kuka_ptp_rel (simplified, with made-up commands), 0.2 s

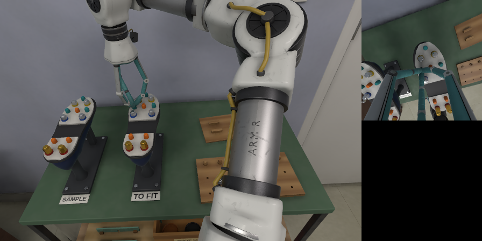R joints 145 21 -111 75 -56 93 7, 627 -16 185, 0 0 -100, -74 -68 0, 0, tips 0 -6 199, 5 2 200, -5 3 199. Torso joints 128. Base. Camera 87 -177 590, 74 3 -67, -2 -100 -6

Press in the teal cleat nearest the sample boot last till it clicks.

PTP_REL {A1 0.39, A2 1.85, A3 0.06, A4 0.84, A5 -0.42, A6 0.64, A7 -0.79}
